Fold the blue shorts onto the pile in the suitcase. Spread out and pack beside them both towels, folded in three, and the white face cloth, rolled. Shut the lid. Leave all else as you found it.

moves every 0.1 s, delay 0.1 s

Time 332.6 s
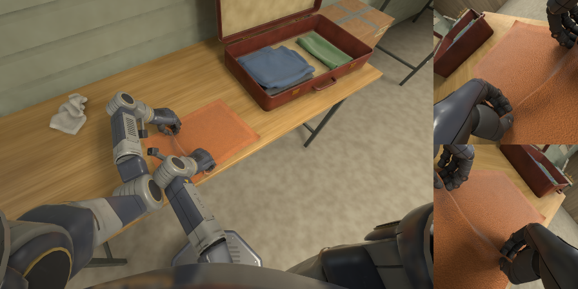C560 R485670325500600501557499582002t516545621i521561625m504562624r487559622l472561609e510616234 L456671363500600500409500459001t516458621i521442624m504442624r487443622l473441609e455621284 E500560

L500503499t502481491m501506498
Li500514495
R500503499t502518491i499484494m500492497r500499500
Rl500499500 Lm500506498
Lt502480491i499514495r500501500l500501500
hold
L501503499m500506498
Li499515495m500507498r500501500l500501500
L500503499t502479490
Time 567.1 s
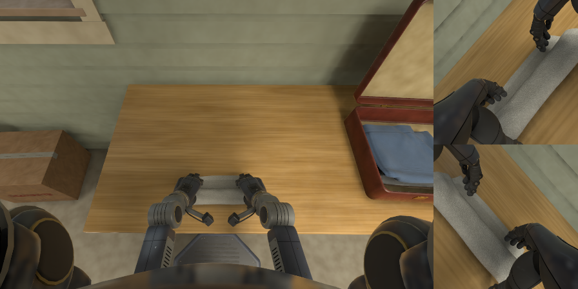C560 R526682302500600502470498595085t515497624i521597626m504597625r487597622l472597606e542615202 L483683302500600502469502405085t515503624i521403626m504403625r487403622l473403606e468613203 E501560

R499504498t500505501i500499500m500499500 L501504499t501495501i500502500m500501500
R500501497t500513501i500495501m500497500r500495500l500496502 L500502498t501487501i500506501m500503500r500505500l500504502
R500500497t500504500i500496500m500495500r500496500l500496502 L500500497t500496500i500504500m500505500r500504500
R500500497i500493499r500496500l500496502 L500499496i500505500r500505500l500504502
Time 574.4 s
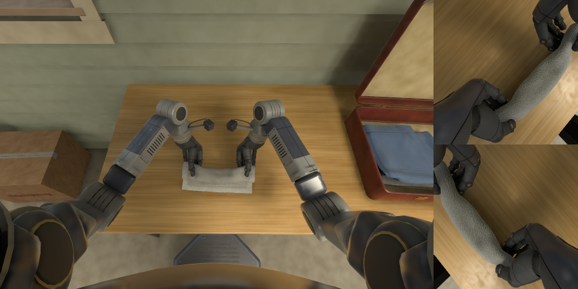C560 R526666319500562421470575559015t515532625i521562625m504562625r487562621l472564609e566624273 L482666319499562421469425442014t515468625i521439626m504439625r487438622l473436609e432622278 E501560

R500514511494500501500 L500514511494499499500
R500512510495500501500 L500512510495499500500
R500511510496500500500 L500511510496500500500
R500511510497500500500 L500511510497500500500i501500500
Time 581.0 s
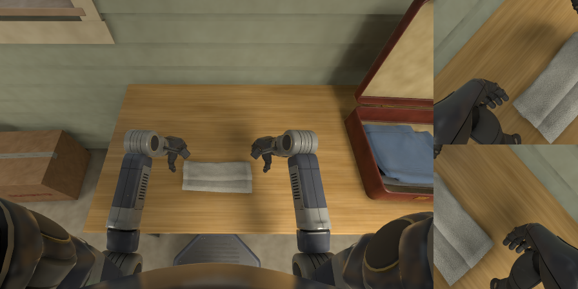C560 R541666329500598480470519593063t515508625i521586625m504586626r487586622l473588609e557631242 L468666329500598480469481407063t515492624i522414626m504414626r488414622l472412609e446631244 E501560

R493499495510499499500 L507500494510500501500l500498500
R493500495510499499500t500498500m500501500r500501500l500501500 L507500495509500501500t500501500i500498500m500499500r500498500
R492500495509500500500 L507500495509501500500t500501500i500499500
R492500495508500500500i499501500m500501500r500502500 L507500495508501500500t500502500i500499500m500498500l500498500
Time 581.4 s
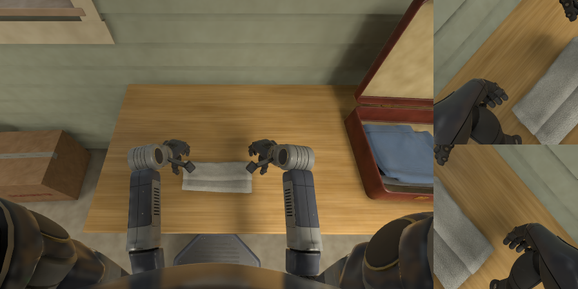C560 R538666327501600495469505595066t515506625i522587625m504587626r487588622l473589609e546629232 L471666328500600495469495405066t515494625i521412626m504413626r488412622l473411609e467627232 E501560

R493500496508500500500e480492483 L506500496507500500500t500501500
R494500496507500500500t500499500i500501500m500501500l500501500 L506500496507500500500t500501500i500499500r500499500
R494500496506500500500 L506500496507500500500
R495500497505500500500 L504500497505500501500
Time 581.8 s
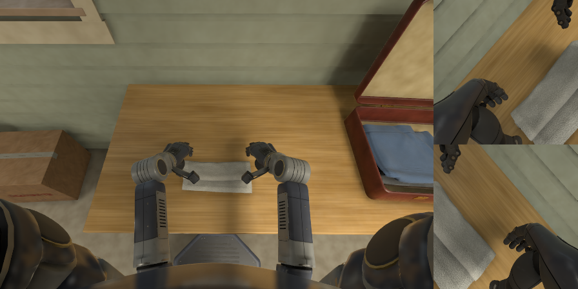C560 R535666326501600507470494595068t515505625i521588625m504588626r487589622l472591609e537625223 L474666327500600507469507405068t515495625i521412626m504411626r488411622l473409608e476622224 E501560

Le493500493
Le482505496
Ll500501500e480506498
Le481506498
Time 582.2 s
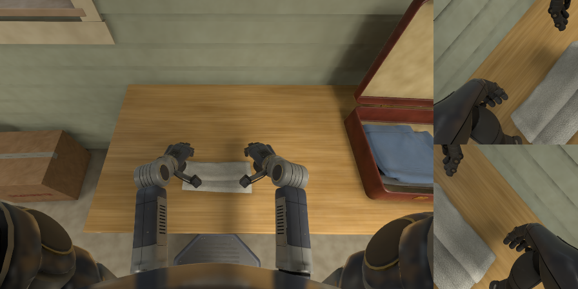C560 R534666326500600509470492595068t515505625i521588625m504588626r487589622l473590609e536625222 L474666326499600509468508405068t515495625i521411626m504411626r488411622l473409608e470623222 E501560

R500499498501500500500i500501500m500501500 L501499499501500499500t500501500i500499500e484504497
R498499498503500500500 L503499499503500499500l500500501e491500494
R496500497504500500500 L504499498504500500500e497498492
hold
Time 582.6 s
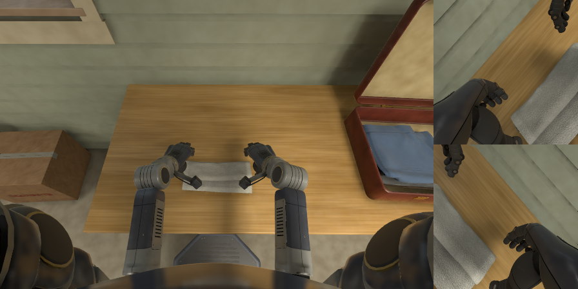C560 R534666326500599512470489595069t515505625i521589625m504589626r487589622l473590609e535624220 L475666326500599511469511406069t515495625i521411626m504411626r488411622l472410609e466624220 E501560

Ll500499500
hold
hold
R501498501501498500500
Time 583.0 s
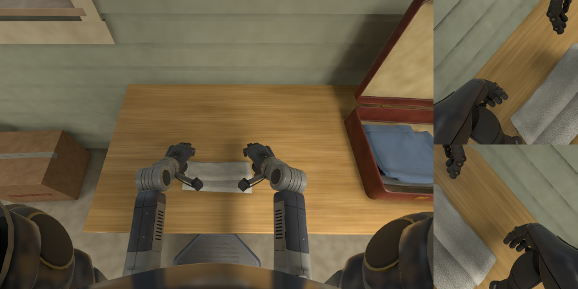C560 R533666326500599513470488595069t515505625i521589625m504589626r487589622l473590609e534623219 L476666326500599513468512406070t515496625i521411626m504411626r488411622l472409609e466623219 E501560

R502497502503495501500
R503497503504493501500
R503498504504493501500
R503498505504492501500
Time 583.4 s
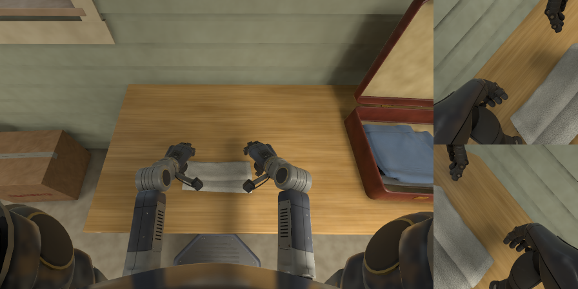C560 R534665328498599517463484591069t515505625i521589625m504589626r487589622l473590609e536624220 L476666326500599513468512406070t515496625i521411626m504411626r488411622l472409609e466623219 E501560

R503497506505491501500
R503498506505490501500
R504498506505489502500
R504498506506489502500
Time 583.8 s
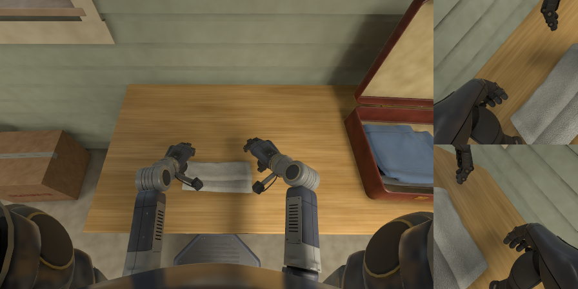C560 R536664331493597524449476582069t515505625i521589625m504589626r487589622l473590609e541626224 L476666326500599513468512406070t515496625i521411626m504411626r488411622l472409609e466623219 E501560

R503498506506488502500
R503499507506488501500
R504499508507488501500
R504499508507487502500
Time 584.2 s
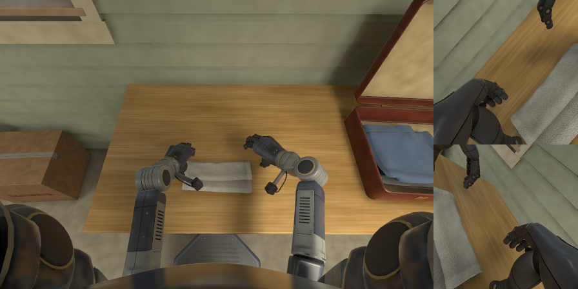C560 R537664334487594530437469571069t515505625i521589625m504589626r487589622l473590609e543628228 L476666326500599513468512406070t515496625i521411626m504411626r488411622l472409609e466623219 E501560

R504500508507486502500
R503500508507487503500
R503500508506487504500
R503501509505487504500
